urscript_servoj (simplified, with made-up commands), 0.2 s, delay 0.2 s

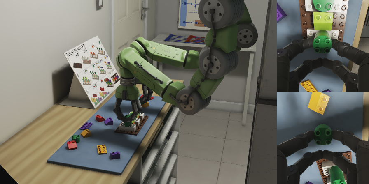R joints -4 -26 64 63 135 126 -30, 445 -172 64, 0 0 -100, -98 18 0, 25, tips 18 -20 146, 18 21 147, -18 4 141, -18 -5 141. L joints -21 -2 19 98 118 150 139, 429 66 75, 1 -1 -100, -100 0 -1, 24, tips 18 19 146, 18 -21 146, -18 -5 141, -18 5 141. Torso joints 727. Base. Camera -14 1462 724, 26 -90 -34, -96 -28 1
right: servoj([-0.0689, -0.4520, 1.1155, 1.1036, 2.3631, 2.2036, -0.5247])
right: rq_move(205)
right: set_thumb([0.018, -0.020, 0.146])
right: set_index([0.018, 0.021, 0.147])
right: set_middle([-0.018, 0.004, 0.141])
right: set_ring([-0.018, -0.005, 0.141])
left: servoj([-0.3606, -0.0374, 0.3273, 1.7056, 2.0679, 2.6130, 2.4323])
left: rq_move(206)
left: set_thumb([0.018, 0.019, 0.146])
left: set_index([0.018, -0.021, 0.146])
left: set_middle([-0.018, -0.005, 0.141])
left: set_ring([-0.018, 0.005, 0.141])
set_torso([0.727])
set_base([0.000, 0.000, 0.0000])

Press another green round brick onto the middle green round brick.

right: servoj([-0.0689, -0.4529, 1.1178, 1.1037, 2.3616, 2.2060, -0.5265])
right: rq_move(236)
right: set_thumb([0.018, 0.011, 0.130])
right: set_index([0.018, -0.023, 0.121])
right: set_middle([-0.018, -0.020, 0.126])
right: set_ring([-0.018, 0.019, 0.125])
left: servoj([-0.3660, -0.0378, 0.3407, 1.6915, 2.0410, 2.6358, 2.4128])
left: rq_move(203)
left: set_thumb([0.018, 0.020, 0.146])
left: set_index([0.018, -0.023, 0.147])
left: set_middle([-0.018, -0.006, 0.141])
left: set_ring([-0.018, 0.006, 0.141])
